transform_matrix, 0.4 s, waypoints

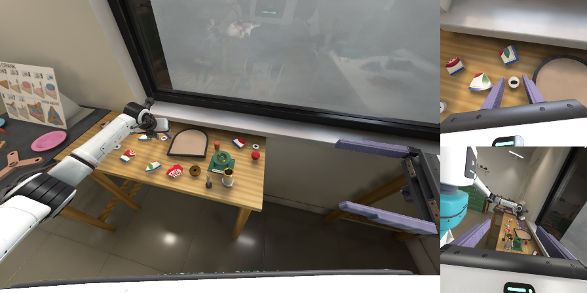R 299 -264 1065, 34 94 -7, 93 -33 19, 128. L 681 271 800, 47 2 -88, 5 -100 1, 50. Base. Camera 148 -2 1325, 66 -2 -75, -2 -100 0
right matrix: -0.153 0.926 0.345 0.299 0.129 -0.327 0.936 -0.264 0.980 0.188 -0.070 1.065; gripper: 0.128
left matrix: 0.883 0.055 0.467 0.681 0.051 -0.998 0.020 0.271 0.467 0.006 -0.884 0.800; gripper: 0.050
base: 0.000 0.000 0.000

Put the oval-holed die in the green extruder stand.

left matrix: 0.882 0.055 0.468 0.681 0.052 -0.998 0.020 0.271 0.469 0.007 -0.883 0.801; gripper: 0.026
